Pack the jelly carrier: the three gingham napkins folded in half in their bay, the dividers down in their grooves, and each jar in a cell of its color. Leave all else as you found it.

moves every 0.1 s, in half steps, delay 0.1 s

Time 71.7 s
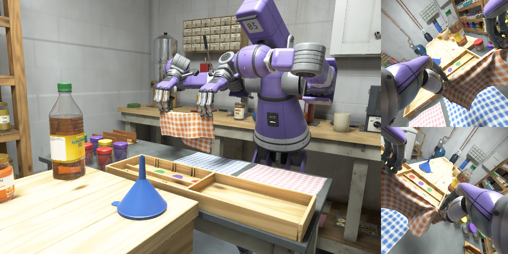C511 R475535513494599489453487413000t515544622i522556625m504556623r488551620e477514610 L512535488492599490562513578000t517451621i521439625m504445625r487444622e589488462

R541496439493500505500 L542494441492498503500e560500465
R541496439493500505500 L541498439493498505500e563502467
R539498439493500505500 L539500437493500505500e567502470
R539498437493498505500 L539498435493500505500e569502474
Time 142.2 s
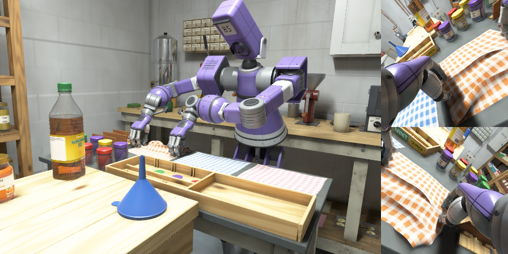C511 R440583559499600500448500415022t516530623i521564624m504569624r487565622e469523652 L483583530500600500558500582042t515481624i521425625m504423626r488424622e554535499

R500500500t500498501 L500500500500500500500
Rm500498500r500498500
Ri500499500 Lt500501500m500502500
Rt500501500m500498500 Lm500497500
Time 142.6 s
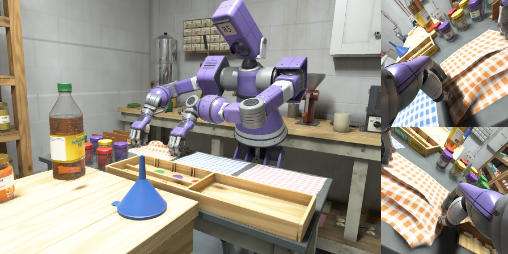C511 R440583559499600500448500415024t515528624i521564625m504568625r487562622e469523652 L483583530500600500558500581040t515482624i521425625m505428625r488424622e554535499

Rr500499500
Lm500496500
Rr500499500
R500502500t500499500i500501501r500501500 Lt500504500i500496500m500495500r500496500
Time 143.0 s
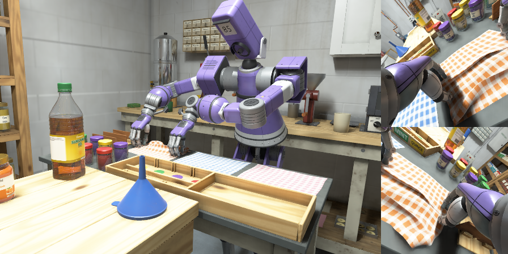C511 R440583559499600500448500415022t515529624i521564624m504568625r487561622e469523652 L483583530500600500558500582042t515482624i521425625m504425625r488424622e554535499

R498502498t500491501i501510502m500507501r500510501 L498500498t500509500i500490500m500490500r500490500
R496502496t500478502i501522502m500519501r500520502 L498500496t500514500i500485500m500486500r500485500
R495502494t500473500i500528500m500520500r500531500 L495500494t500515500i500486500m500486500r500485500
R495504493t500475499i500527499m500523499 L495502494i500491500
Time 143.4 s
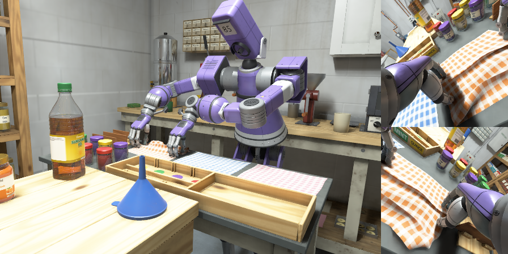C511 R439583558499600500448500415053t515512626i521580627m504581626r487580624e468522651 L483583529500600500558500582069t515495624i521410625m504411625r488410622e554535499

R495504493t500482497i500521497m500519498r500514498 L495502494
R495502493t500493499i500515497m500516498r500505499
R493502493t500501500m500512499 L497500494
R493500493i500503499 L497500494m499498500
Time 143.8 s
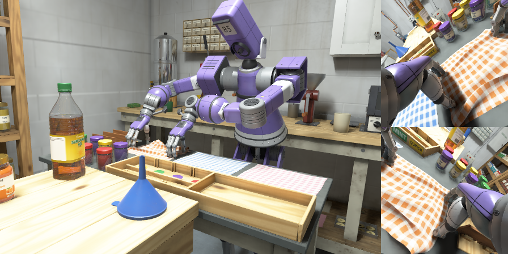C511 R438583557499600500448500415088t515497624i521601624m504600624r487594622e467521650 L482583528500600500558500582078t515500624i521407625m504407625r488406622e555535499

R495500493500500498500t500505501i500494502m500500501r500497500 L495500494
R497500492t500508501i500489502m500494501r500496500 L495502494
R495500493t500510501i500489502m500492501
R495502493i500493501 L497502494502500498500
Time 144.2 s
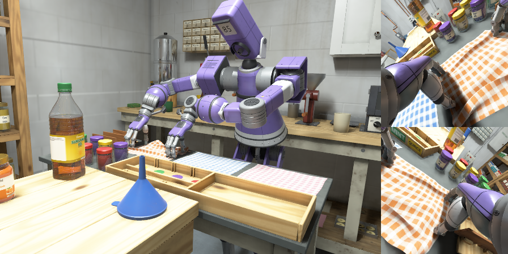C511 R437583555500600500448500415076t515504625i521592625m504598624r487591622e465519648 L482583527500600500558500582079t515500624i521407625m503407625r488406622e555535499

R495502494i500496500m500495501r500497500 L497502494m501499501
R495502494t500503500i500498500m500496501 L497502494
R495504493t500501500r500497500 L497502494
R495504494r500497500 L495502494
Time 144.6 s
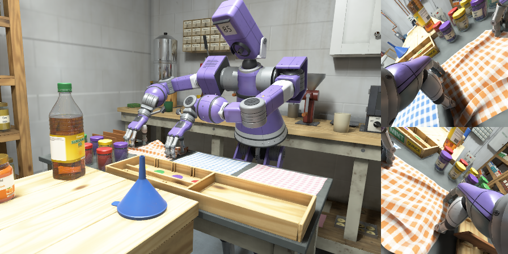C511 R436583554500600500448500415068t515507625i521588626m504592625r487588622e463516646 L481583526500600500558499582077t515500624i521407625m504409625r488406622e555535499

Rm500499500 Lm500496500
Rr500498500 Lm500495500
Rt500500499
hold
Lm500496500
Rt500501500i500499500m500499500r500498500 Lm500496501
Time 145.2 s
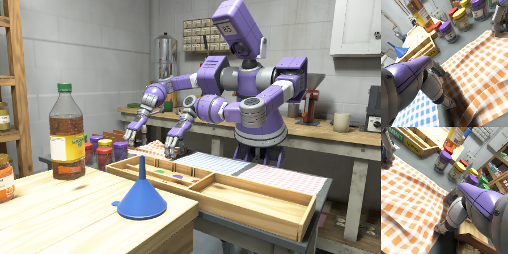C511 R436583554500600500448500415068t515506624i521588626m504590625r487585622e463516646 L481583526500600500558499582079t515500624i521407625m504407625r488406622e555535499

R500500500 Lm500496501
R500496500 L500494500
R500488500i500499500r500499500 L500488500
R500484500t500496500i500504500m500501500r500508500 L500484498m500499500
R500484500t500493500i500506500m500504500r500511500 L500486500m500502499
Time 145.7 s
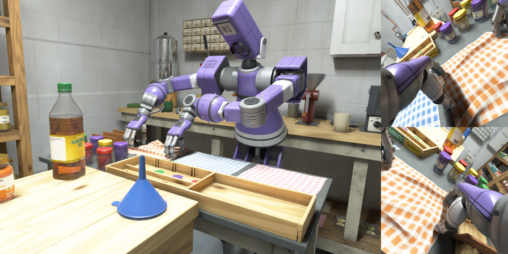C511 R436581554500600500448500415067t515506624i521588626m504590625r487585622e463517647 L481581526501600501558499582080t515500624i521407625m504403626r488406622e554534498

L500492500m500503499
hold
hold
hold
R502498502t500505500i500497500m500496500r500497500 L500498504t500496500i500505500m500504500r500503500
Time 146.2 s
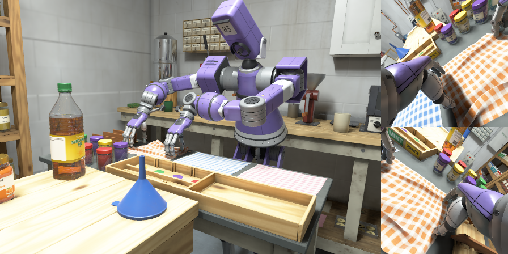C511 R436580554500600500448500415078t515500624i521593626m504593625r487594622e463517647 L481580526501600501558499582079t515500624i521407625m504406625r488406622e554533498

R505498506t500506500i500492500m500490500r500491500 L503498508t500490500i500506500m500510500r500509500
R507498511t500506500i500490500m500495500r500489500 L505498509t500489500i500506500m500511500r500511500
R508500513t500505500i500496500m500495500r500496500 L505500511t500495500i500506500m500505500r500504500
R507500511t500505500i500496500m500497500r500496500 L505498509t500501500i500501500r500504500
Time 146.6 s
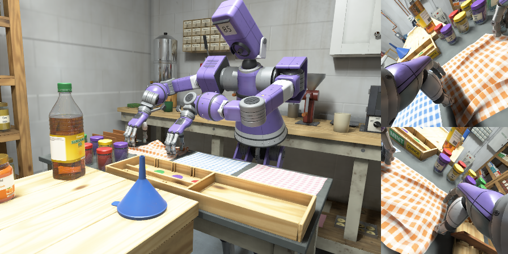C511 R437580556500600500448500415064t515506624i521584626m504586625r487585622e466520649 L482580528500600501558499582061t515491624i521414625m504416625r488415622e554534499

R507500509t500501500i500500499m500499500 L505498509t500495500i500504500m500501500
R507500507t500506500i500496500m500498500 L503500508t500498500r500502500
R505500506t500502500i500499500 Lt500495500i500504500
R502502504t500507500i500496500m500498500 L500502504t501488499i500508500m500505500
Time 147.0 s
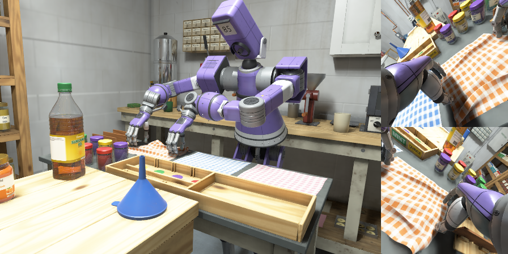C511 R439580557500600500448500415057t515511624i521582625m504584625r487583622e468522651 L482580529501600501558499582056t515489624i521417625m504417625r488417622e554534499

R500504502t499500500i500501500 L500504502t500501500i501500500m500501500
R500512500t500499500i500501500 L500512500t500503500i500498500
R500518500 L500518500m500498500
R500516500 L502516500e502502500
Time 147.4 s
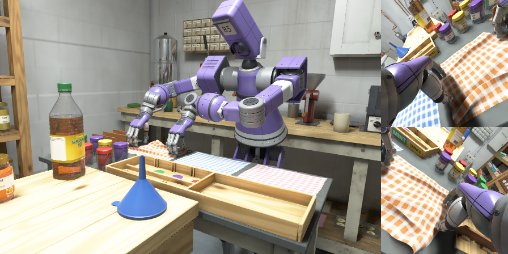C511 R439582557500600500448500415056t515511624i521582625m504583625r487583622e468522650 L482582529501600501558499582055t515488624i521418625m504418625r488417622e554535500

R500512500 L500512500e500500500
R500508500 L500508500e500498498
L500504500e500502500
hold
